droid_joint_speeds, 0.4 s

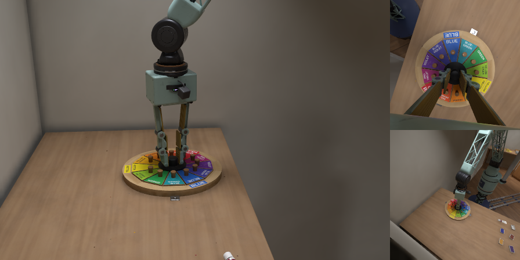R joints -30 43 101 0 35 61, 713 392 55, 0 0 -100, 52 85 0, 30. Torso joints 143. Base. Camera -56 1311 577, 56 -75 -35, -80 -60 0

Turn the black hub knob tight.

[0.00, 0.00, 0.00, 0.00, 0.00, 1.55, 0.99, 0.000, 0.000, 0.000, 0.000]
